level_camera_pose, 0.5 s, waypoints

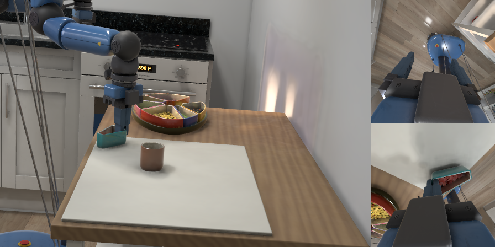R -133 463 1571, 0 100 0, -72 0 -69, 4. L -355 349 2261, 0 100 0, 43 0 -90, 94. Base. Camera 505, 2 27 96, 100 -8 0
R467616643500600500428500431004 L411587815500600500543500410094 B500500500

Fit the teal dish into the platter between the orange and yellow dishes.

R467603643500600500428500431000
